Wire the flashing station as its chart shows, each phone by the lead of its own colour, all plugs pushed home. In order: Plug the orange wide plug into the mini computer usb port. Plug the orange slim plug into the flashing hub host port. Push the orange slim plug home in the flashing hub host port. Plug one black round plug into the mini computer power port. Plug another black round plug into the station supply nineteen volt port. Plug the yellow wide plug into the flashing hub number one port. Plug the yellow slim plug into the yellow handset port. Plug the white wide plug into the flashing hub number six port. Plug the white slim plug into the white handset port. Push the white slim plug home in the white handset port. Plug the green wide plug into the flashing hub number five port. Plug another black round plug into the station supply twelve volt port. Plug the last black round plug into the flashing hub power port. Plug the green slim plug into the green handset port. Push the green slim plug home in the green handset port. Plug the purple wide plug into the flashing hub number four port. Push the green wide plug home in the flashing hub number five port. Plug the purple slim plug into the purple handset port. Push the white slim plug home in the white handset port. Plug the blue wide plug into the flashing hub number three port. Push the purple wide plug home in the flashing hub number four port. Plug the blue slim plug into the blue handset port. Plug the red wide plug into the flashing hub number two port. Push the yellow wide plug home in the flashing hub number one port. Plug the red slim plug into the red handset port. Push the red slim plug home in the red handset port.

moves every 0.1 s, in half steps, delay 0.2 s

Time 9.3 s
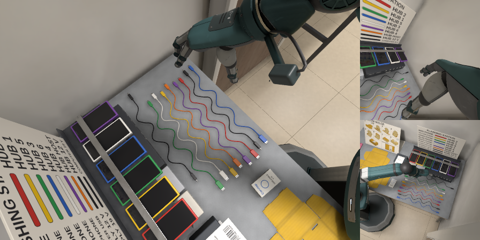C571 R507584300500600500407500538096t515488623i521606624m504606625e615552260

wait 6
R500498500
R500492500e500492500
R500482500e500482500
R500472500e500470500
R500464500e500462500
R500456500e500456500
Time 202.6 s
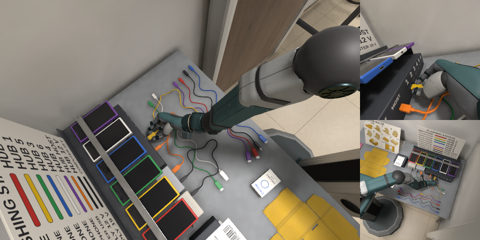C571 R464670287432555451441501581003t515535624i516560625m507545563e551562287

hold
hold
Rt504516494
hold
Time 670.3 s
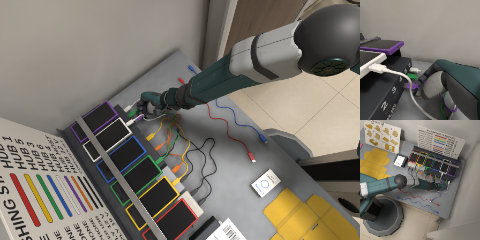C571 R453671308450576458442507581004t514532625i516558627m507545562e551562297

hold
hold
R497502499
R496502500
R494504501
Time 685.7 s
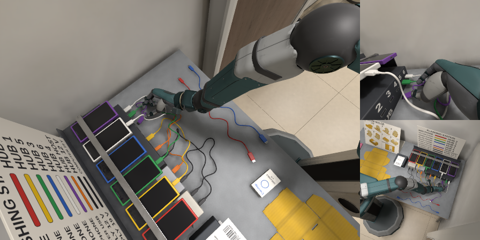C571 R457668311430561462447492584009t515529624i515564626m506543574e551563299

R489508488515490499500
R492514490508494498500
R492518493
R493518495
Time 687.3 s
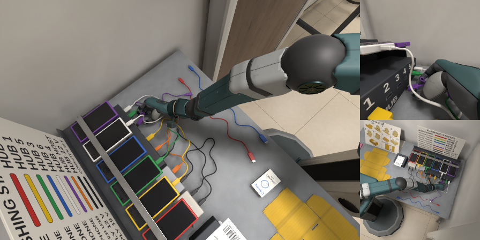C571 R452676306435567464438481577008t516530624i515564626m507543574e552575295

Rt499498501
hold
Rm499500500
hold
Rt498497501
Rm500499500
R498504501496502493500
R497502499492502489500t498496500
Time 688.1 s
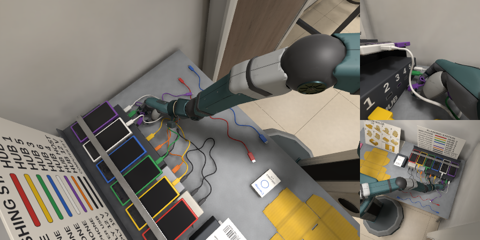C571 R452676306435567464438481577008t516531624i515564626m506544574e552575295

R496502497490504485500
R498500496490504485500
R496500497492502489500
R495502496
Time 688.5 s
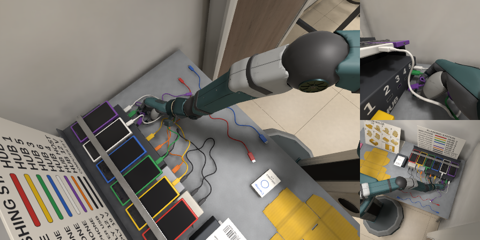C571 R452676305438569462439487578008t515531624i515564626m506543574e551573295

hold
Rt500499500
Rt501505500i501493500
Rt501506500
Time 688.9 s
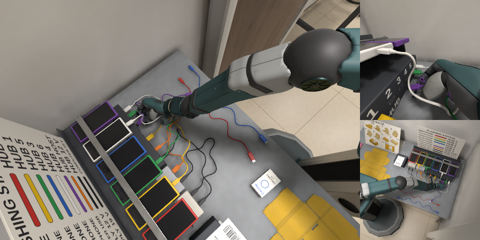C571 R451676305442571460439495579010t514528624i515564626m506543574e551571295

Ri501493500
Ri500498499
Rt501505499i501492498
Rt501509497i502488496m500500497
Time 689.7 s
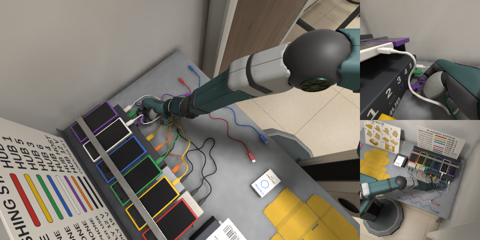C571 R451676304442571460439495579003t515532624i516557626m506543571e551571295

Rm500500497
Rm500501499
Rt500505499
hold
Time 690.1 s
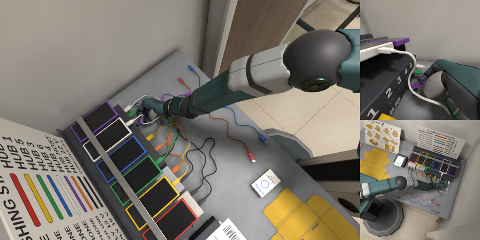C571 R451676304442571460439495579002t515532624i516555625m506543567e551572295

hold
hold
hold
hold
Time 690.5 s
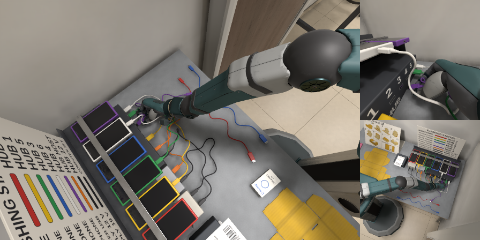C571 R451676304442571460439495579003t515532625i517555625m506544567e551572295

hold
hold
hold
hold
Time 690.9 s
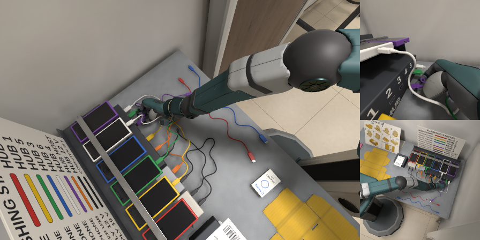C571 R451676304442571460439495579003t515532625i517556625m506544567e551572295

hold
hold
hold
hold
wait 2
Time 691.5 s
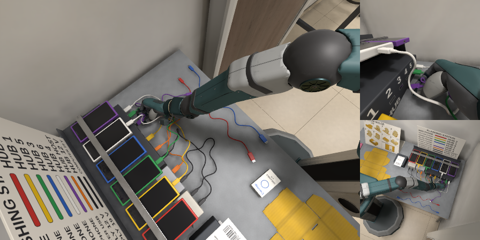C571 R451676304442571460439495579003t515532625i517556625m506544567e551572295

hold
hold
hold
hold
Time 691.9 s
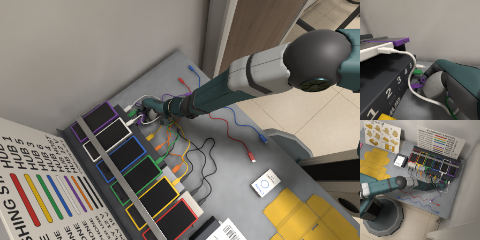C571 R451676304442571460439495579003t515532625i517556625m506544567e551572295

hold
hold
hold
hold
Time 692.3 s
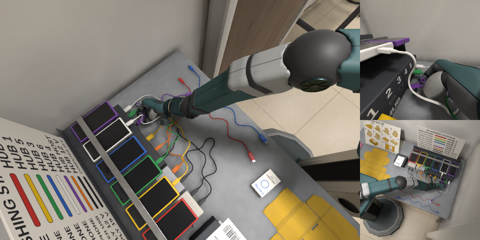C571 R451676304442571460439495579003t515532625i517556625m506544567e551572295

hold
hold
hold
hold
hold
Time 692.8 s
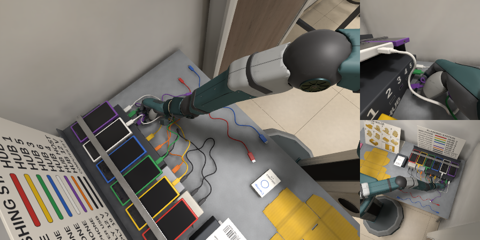C571 R451676304442571460439495579003t515532625i516556625m506544567e551572295

hold
hold
hold
hold
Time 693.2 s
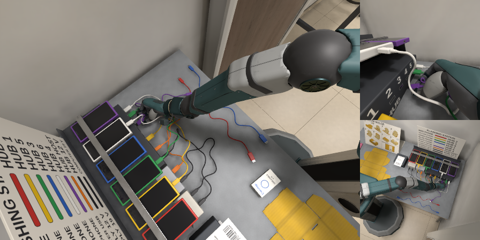C571 R451676304442571460439495579003t515532625i516556626m506544567e551572295

hold
hold
hold
hold
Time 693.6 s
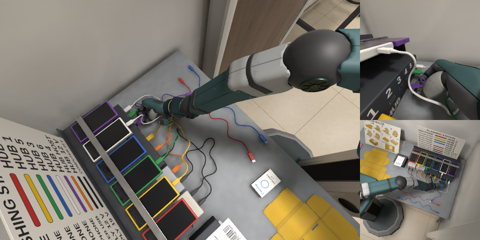C571 R451676304442571460439495579004t515532625i516557626m506544567e551572295

hold
hold
hold
hold
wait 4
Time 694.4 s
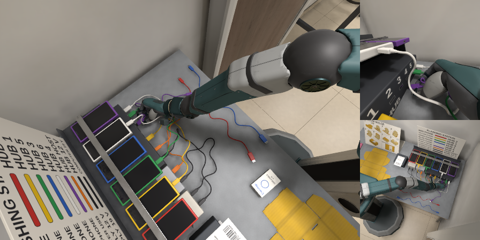C571 R451676304442571460439495579004t515531625i516557626m506544567e551572295

hold
R502498504
R506494506500502500500
R509490509
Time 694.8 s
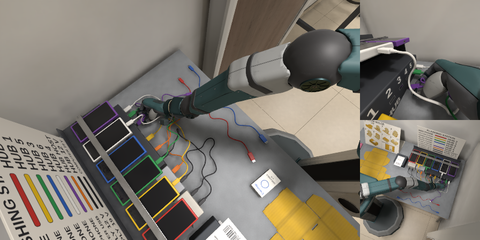C571 R451676304442571460439495579005t515531625i516558626m506544567e551572295

R510488510498502501500
R513488516497504499500
R518488520496506500500
R519486522496508500500
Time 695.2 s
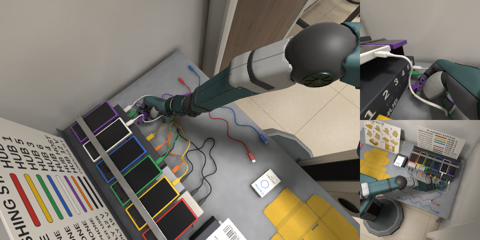C571 R453675306441570460440495580005t515531625i516558626m506544567e551569296

R519486522496506500500
R518486520496506500500
R518486520495508503500
R519488522495508503500
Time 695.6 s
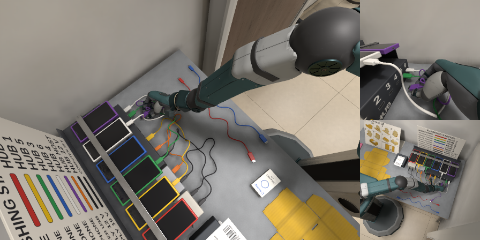C571 R456672311439569461444497583005t515531625i516558626m506544567e551564298

R518488520496506500500
R511492512497504499500
hold
R501500502
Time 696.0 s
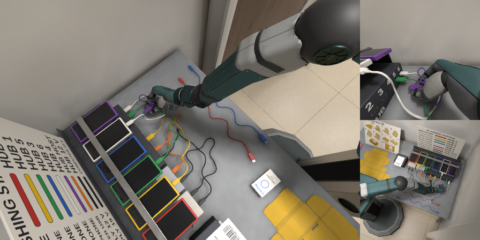C571 R460669315436567462448500586005t515531625i516558626m506544567e552560300

hold
hold
hold
hold
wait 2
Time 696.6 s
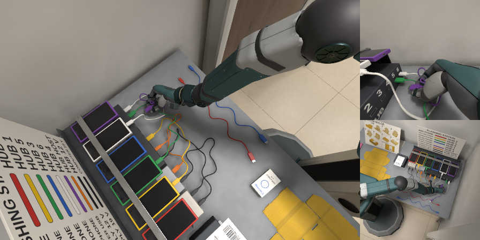C571 R460669315436567462449500586005t515531625i516558626m506544567e552559301

hold
hold
hold
hold
hold
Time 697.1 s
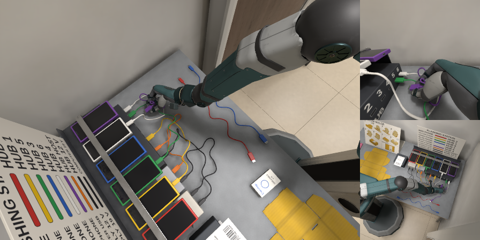C571 R460669315436567462449500586005t515531625i516558626m506544567e552559301

hold
hold
hold
hold
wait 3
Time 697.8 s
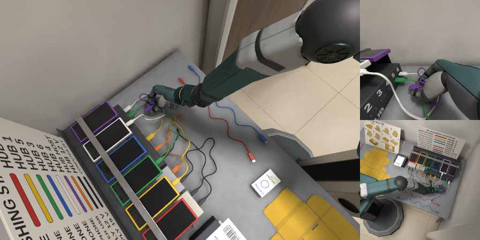C571 R460669315436567462449500586005t515531625i516558626m506544567e552559301

hold
hold
hold
hold
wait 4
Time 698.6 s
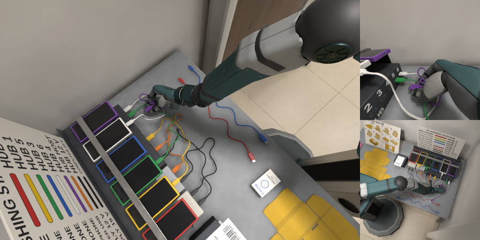C571 R460669315436567462449500586005t515531625i516558626m506544567e552559301

hold
hold
hold
hold
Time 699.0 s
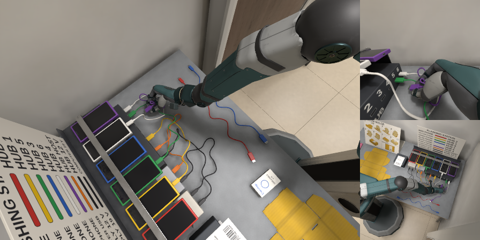C571 R460669315436567462449500586005t515531625i516558626m506544567e552559301

hold
hold
hold
hold
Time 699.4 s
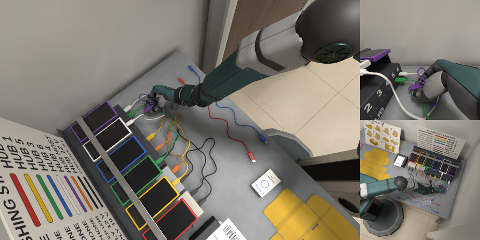C571 R460669315436567462449500586005t515531625i516558626m506544567e552559301

hold
hold
hold
hold
hold
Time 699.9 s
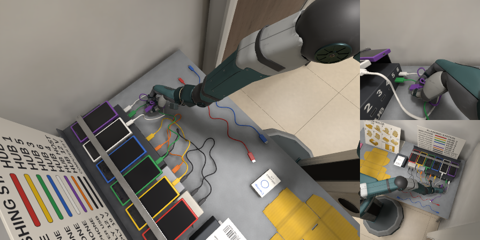C571 R460669315436567462449500586005t515531625i516558626m506544567e552559301

hold
hold
hold
hold
hold
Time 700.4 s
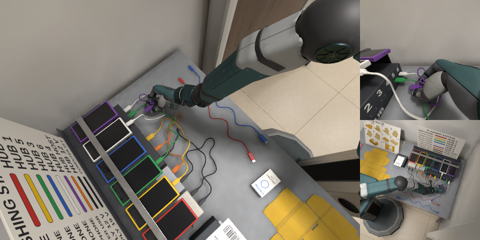C571 R460669315436567462449500586005t515531625i516558626m506544567e552559301

hold
hold
hold
hold
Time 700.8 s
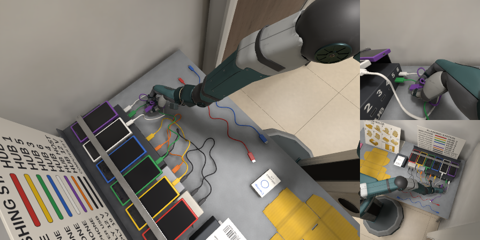C571 R460669315436567462449500586005t515531625i516558626m506544567e552559301

hold
hold
hold
hold
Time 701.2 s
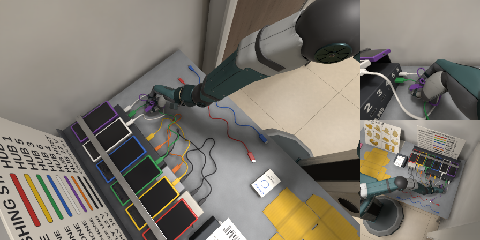C571 R460669315436567462449500586005t515531625i516558626m506544567e552559301

hold
hold
hold
hold
hold
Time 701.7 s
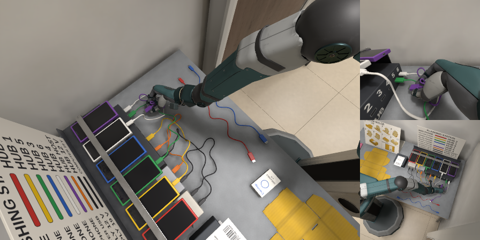C571 R460669315436567462449500586005t515531625i516558626m506544567e552559301

hold
hold
hold
hold
hold
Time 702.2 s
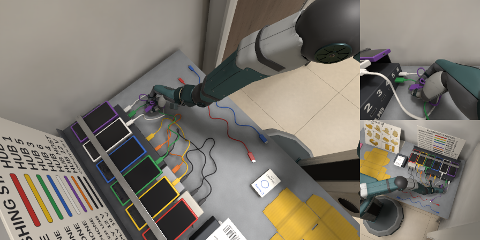C571 R460669315436567462449500586005t515531625i516558626m506544567e552559301

hold
hold
hold
hold
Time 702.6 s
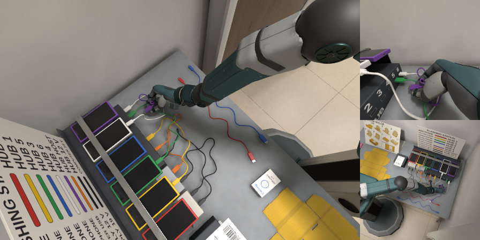C571 R460669315436567462449500586005t515531625i516558626m506544567e552559301

hold
hold
hold
hold
hold
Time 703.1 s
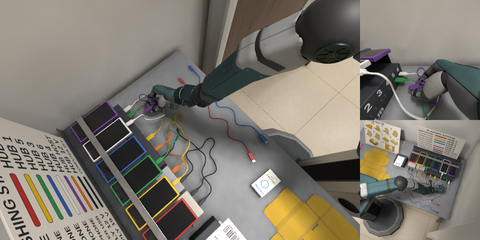C571 R460669315436567462449500586005t515531625i516558626m506544567e552559301

hold
hold
hold
hold
